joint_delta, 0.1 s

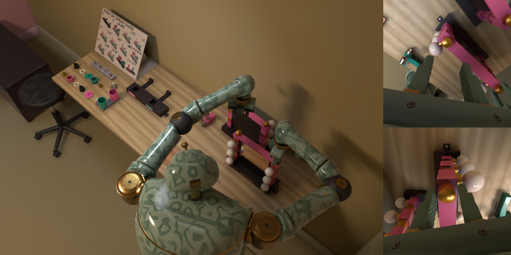R joints 96 47 -89 103 126 -111 13, 474 -226 264, 0 0 -100, -98 19 0, 33. L joints 101 -9 -69 42 129 -136 -72, 559 -26 379, 0 -1 -100, 12 -99 1, 41. Torso joints 369. Base. Camera -410 -199 1641, 54 23 -81, 34 -94 -3

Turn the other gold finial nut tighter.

R495501506503495501476500 B500500500
